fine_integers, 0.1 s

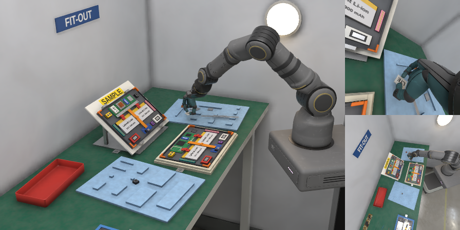R 421 -345 40, 6 4 -100, 33 -94 -2, 9, tips 14 23 91, 15 53 92, 6 37 53. Base. Camera 716 1253 764, -13 -90 -41, -99 15 -3
42122,-34491,3958,-30671,-5210,-1012,948,1430,2316,9107,1461,5312,9204,562,3736,5305,0,0,0

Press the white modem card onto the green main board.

45048,-27206,4165,-31272,-807,-1059,0,1455,2872,8862,1505,4803,8951,563,3701,5324,2,10,1
